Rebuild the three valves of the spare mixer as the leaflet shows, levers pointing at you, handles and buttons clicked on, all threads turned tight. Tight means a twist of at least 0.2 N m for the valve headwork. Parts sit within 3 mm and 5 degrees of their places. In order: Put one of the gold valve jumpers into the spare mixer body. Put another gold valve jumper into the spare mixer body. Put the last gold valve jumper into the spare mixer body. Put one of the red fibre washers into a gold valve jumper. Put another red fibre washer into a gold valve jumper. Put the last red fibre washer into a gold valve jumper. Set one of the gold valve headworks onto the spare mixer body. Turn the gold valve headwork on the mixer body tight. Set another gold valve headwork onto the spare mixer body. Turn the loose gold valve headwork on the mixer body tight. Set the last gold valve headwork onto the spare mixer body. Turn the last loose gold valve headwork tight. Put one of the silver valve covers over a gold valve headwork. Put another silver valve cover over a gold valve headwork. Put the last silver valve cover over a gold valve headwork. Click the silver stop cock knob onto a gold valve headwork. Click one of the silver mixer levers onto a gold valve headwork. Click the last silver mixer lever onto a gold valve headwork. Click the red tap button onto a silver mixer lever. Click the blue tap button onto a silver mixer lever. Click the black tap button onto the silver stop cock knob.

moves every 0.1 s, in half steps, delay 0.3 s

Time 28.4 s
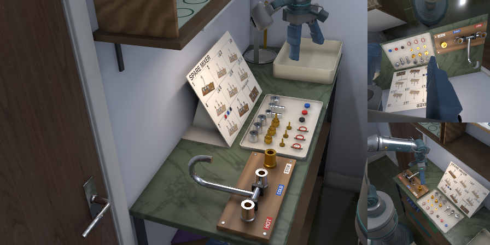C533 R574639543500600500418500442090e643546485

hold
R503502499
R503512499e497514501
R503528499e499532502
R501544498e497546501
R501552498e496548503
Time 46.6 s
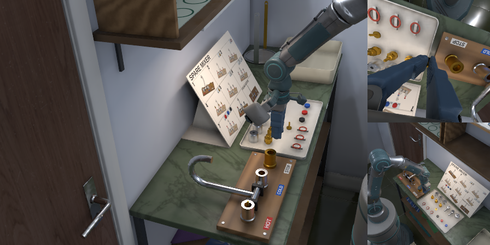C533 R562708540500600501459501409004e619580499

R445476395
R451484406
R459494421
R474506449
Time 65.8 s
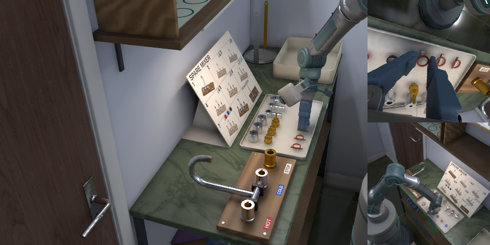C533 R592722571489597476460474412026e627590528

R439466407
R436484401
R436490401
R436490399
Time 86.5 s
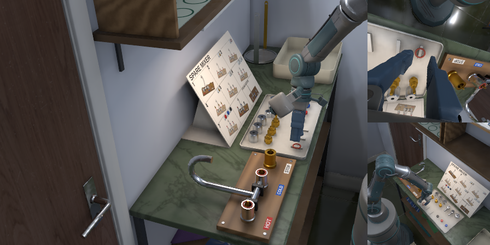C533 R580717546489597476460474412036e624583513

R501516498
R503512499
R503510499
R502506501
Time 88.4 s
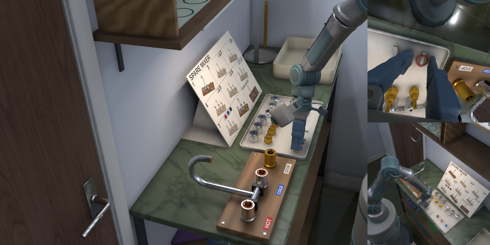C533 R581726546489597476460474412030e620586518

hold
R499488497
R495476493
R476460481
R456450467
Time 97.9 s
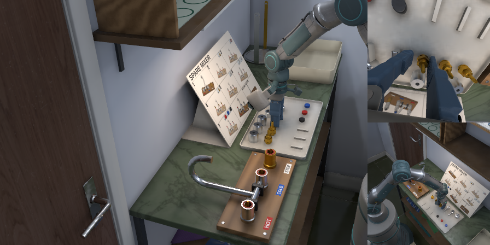C533 R570725582497600493459493409036e613596530

R503500499500500500465
hold
hold
hold
R501500498
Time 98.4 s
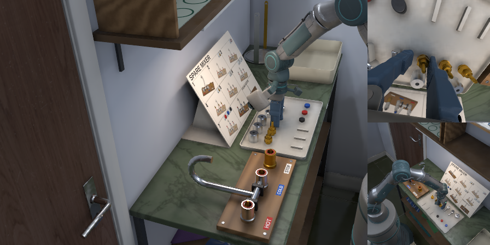C533 R570725582497600493459493409036e613596530

hold
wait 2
R501490498
R501478498
R501452498502498501500
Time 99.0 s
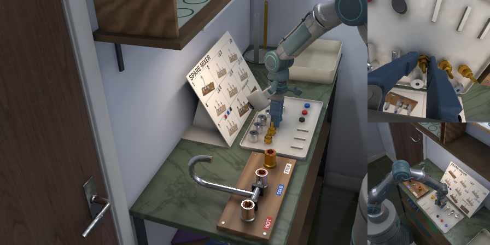C533 R570725582497600493459493409024e613596530

R501432494502496501500
R495412479500484500500
R488408461498468499500
R480422432499444497500
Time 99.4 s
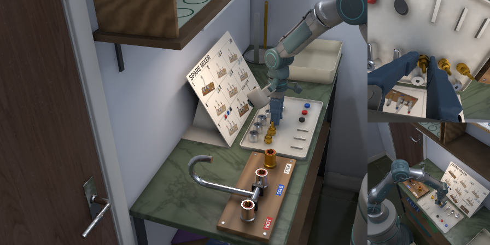C533 R570721582497600494459493409024e614594528

R474446409501424498500
R469470393500412500500
R468486390498408499500
R469494388496406498500
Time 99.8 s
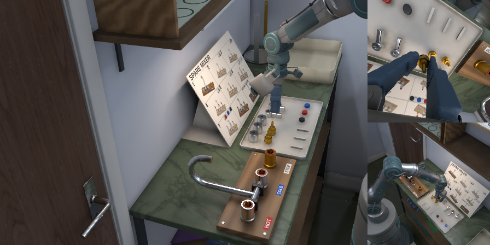C533 R568704575498600494479493402024e618587518

R469496388498406499500
R469496388497406501500
R469496388497406501500
R467496387497406501500
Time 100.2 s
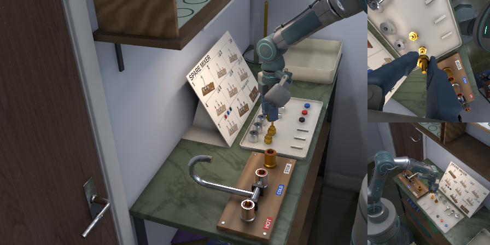C533 R561701553503600495541494409024e618583506

R467496387498406499500
R469496388498406499500
R468496390498406499500
R468496390497408501500
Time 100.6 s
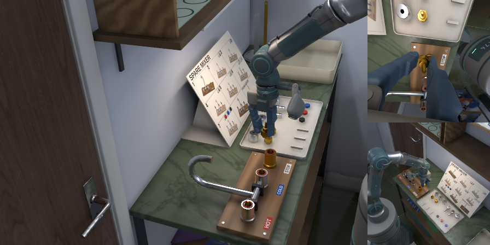C533 R554700531506600498588493453024e618580496

R467496387497408501500
R467496387497406501500
R467496387497406501500
R466496389497406501500
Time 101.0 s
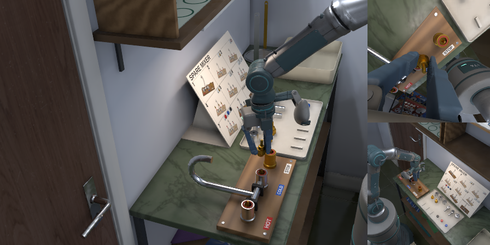C533 R548700509507600502598492516024e616579487

R468496394497410501500
R470500407497420501500
R477504421497436501500
R484506447499456502500
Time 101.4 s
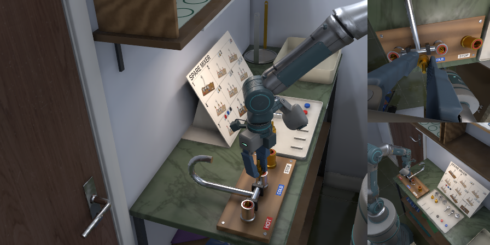C533 R541699487505600506569492572024e614580479

R491506469499474502500
R497504487
hold
R503498499500500500500
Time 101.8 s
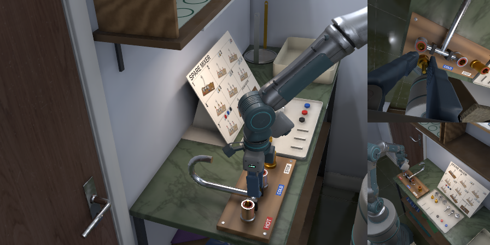C533 R536700471502600507529492595024e611581474

hold
hold
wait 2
R504496500
hold
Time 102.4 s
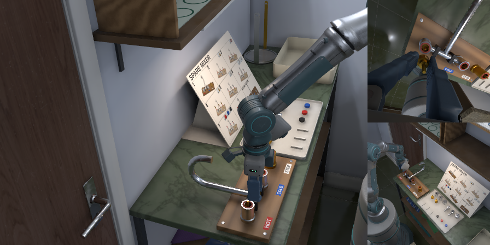C533 R535701470502600507525493597024e610581473

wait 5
R496498503502500501500
R489500504504500500500
R482504504506500501500
R479504505506500501500
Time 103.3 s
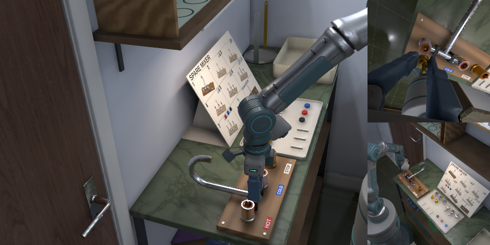C533 R535701470502600507525493597024e611581473

R484504505
R492504503502500501500
R499508502502500501500
R502510501
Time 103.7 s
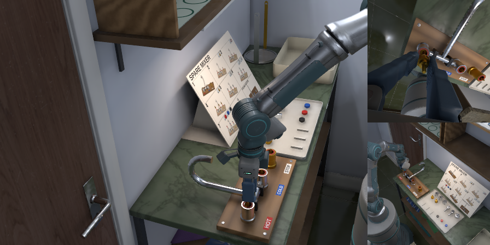C533 R531702471502599511525489596024e607583473

R503516499
R503520499
R503520499
R503514499
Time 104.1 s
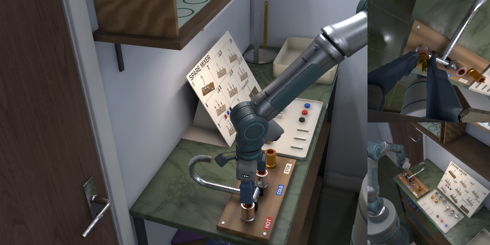C533 R530705471502599512525488596024e605584472

R503506499
hold
hold
R504502500500520500500
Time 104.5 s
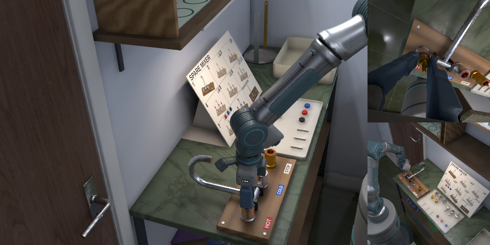C533 R530708471502599512525488596024e603585472

R508502497500548500500
R511502496500582500500
R513502493500606500500
R512502490500620500500
R511502487500626500500
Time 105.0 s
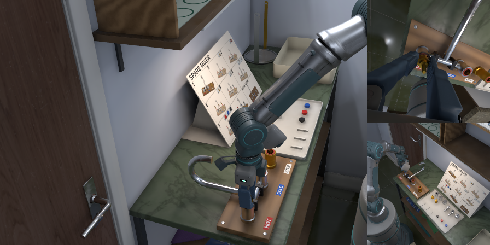C533 R531708471503599511538488592024e602585472

R507502486500628500500
R504502484500630500500
R501502485500628500500
R498502486500628500500
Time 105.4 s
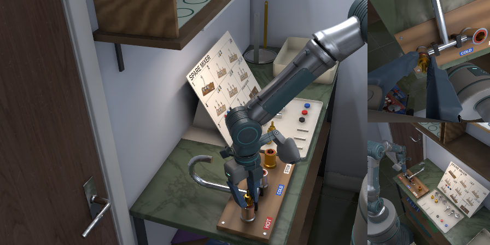C533 R533708469510599506591488539024e601586473

R493502487500628500500
R492502489500630500500
R488502492500628500500
R487500496500628500500
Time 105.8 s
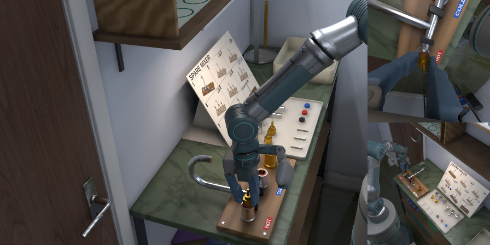C533 R533708467511599495588488454024e600586474

R487500498500628500500
R486500502500628500500
R487500504502628501500
R489500508502628501500
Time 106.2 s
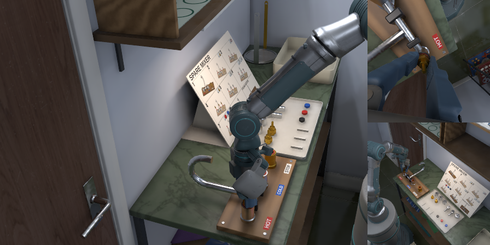C533 R531708465504599488520488403024e602585475

R490500511501628503500
R493500514501628503500
R497500514502626501500
R499500515502624501500
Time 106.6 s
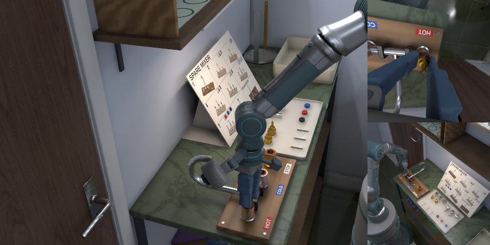C533 R528708465494599490437488423024e605584475

R504500515502622501500
R506500514502622501500
R509500513500624500500
R512500513500622500500
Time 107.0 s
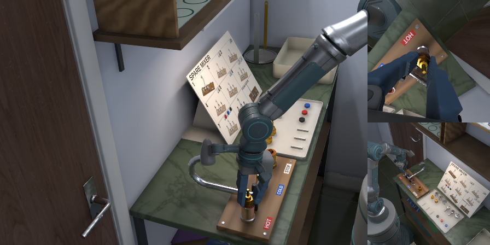C533 R526708468488599498401488499024e606583474

R509498509502588501500
hold
R504498502500510500500
hold
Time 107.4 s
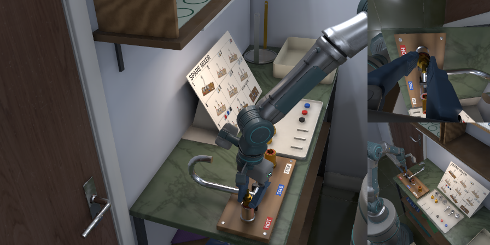C533 R527708470491599508433488574024e605584473

hold
R502500501502498501514
hold
hold
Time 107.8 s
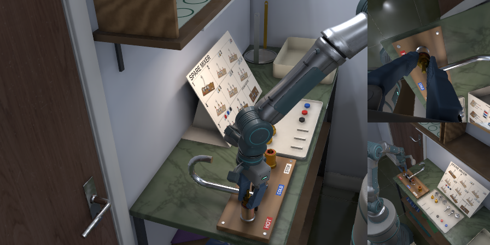C533 R528709471493599509448488585024e605584473

hold
hold
R503500499500500500500
R504500500499500497500
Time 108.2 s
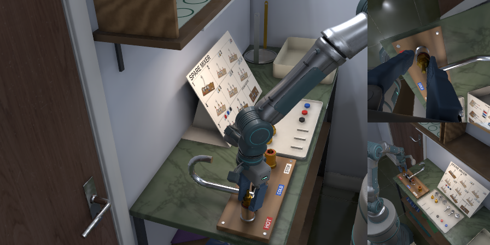C533 R528708471492599509447488584038e605584473

R504500502496500496500
R502500501493500492500
R501500503
R498500504498492499500
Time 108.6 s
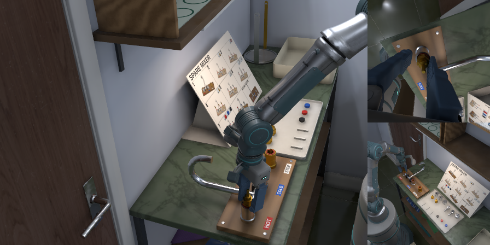C533 R528709471493599509447489584038e605584473

R497498501500472500500
R496496498500446500500
R493496492500416500500
R490498488499396502500
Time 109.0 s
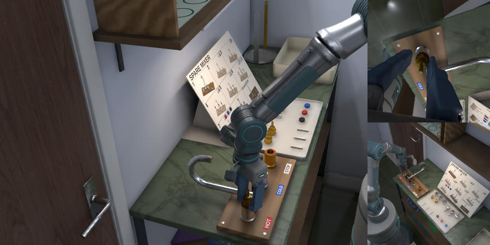C533 R527709471496600506444493583038e603585473

R493498483499384502500
R496498480500380500500
R504496479500378500500
R507496481500378500500
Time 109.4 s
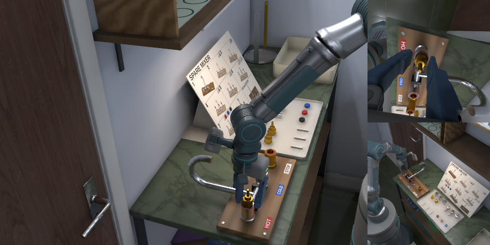C533 R525709470494600502407493537038e603585474

R512496481497378501500
R515498483497378501500
R518498487498380499500
R521498490500380500500
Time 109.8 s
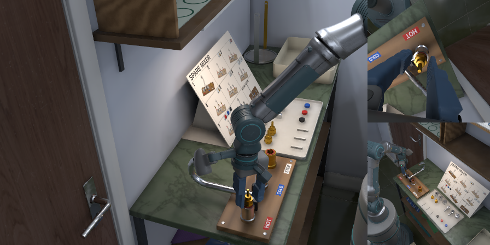C533 R525709466494600498411494455038e603585474

R521496495500378500500
R521498497498378499500
R521498502498380499500
R521498506498380499500
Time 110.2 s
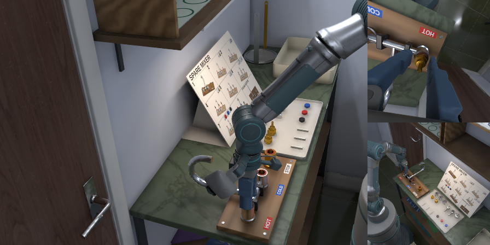C533 R529709463498600494475494404038e603585473

R520496510500378500500
R518496513500378500500
R514498516501378498500
R509498518501380498500
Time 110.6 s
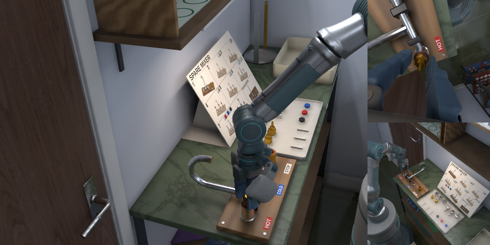C533 R532709464503600494555493417038e603585474

R506498519501380498500
R502498519500380500500
R499498520500378500500
R494498517500378500500
